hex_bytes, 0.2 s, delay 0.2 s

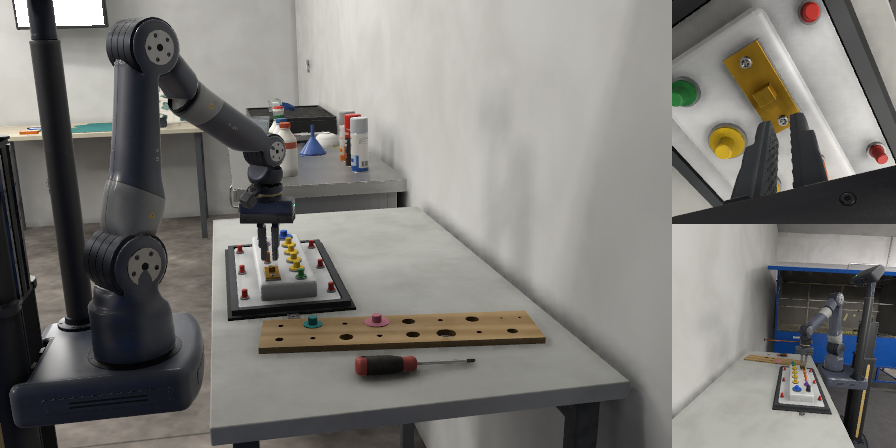R -153 442 1404, 0 100 -1, -100 0 7, 13. Base. Camera 531, -1 26 97, 100 3 0

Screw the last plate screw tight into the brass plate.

96290A68E8008008007D8800800800
